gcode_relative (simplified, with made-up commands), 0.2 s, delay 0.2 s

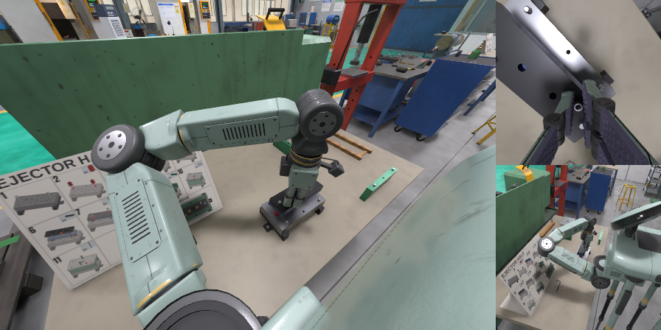R 377 -303 130, -1 -1 -100, -71 71 0, 8. Base. Camera 224 -48 504, 61 -42 -67, -57 -82 0

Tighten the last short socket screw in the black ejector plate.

G91 G1 X0.5 Y-0.8 Z0.9 A-0.1 B-0.1 C-0.3 S14.6
